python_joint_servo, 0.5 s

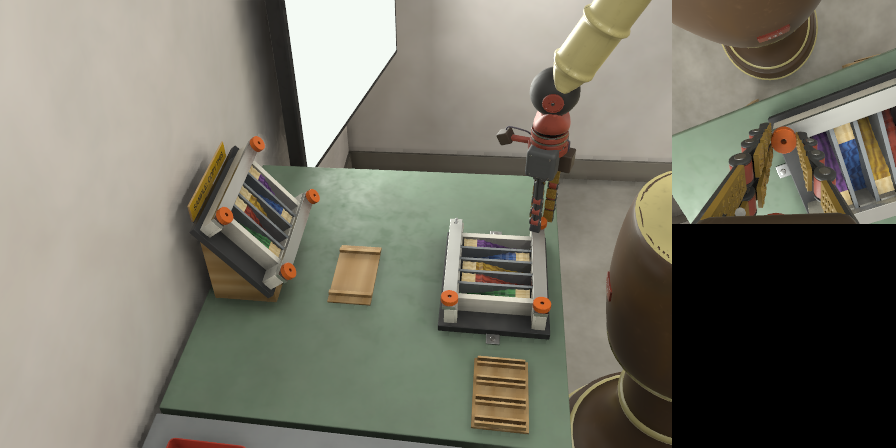R joints 6 -12 41 125 0 26 -168, 346 -35 84, 0 0 -100, 31 95 0, 28. Torso joints 179. Base. Camera 451 1081 1022, 20 -73 -65, -98 -19 -8
arm.servo_j([0.111, -0.209, 0.707, 2.189, -0.005, 0.452, -2.931])
arm.gripper.move(0.028)
torso.move(0.179)
base.move(0.000, 0.000, 0.000)

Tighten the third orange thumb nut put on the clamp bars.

arm.servo_j([0.117, -0.210, 0.707, 2.191, 0.010, 0.448, -2.292])
arm.gripper.move(0.023)
